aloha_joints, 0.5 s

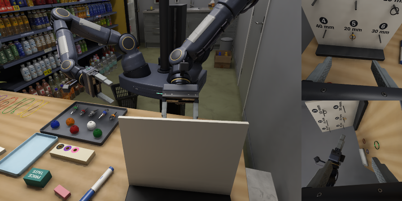R joints 36 50 45 108 44 35 150, 476 -5 161, 14 96 -24, -14 -22 -96, 80. L joints 35 26 39 127 50 -48 118, 519 288 139, 76 26 -59, 32 -95 0, 80. Torso joints 538. Camera 960 436 487, -76 -42 -50, -46 89 -5
[0.616, 0.457, 0.677, 2.215, 0.875, -0.829, 2.067, 0.73, 0.632, 0.875, 0.778, 1.879, 0.766, 0.611, 2.615, 0.73, 0.538]

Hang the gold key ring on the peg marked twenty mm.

done
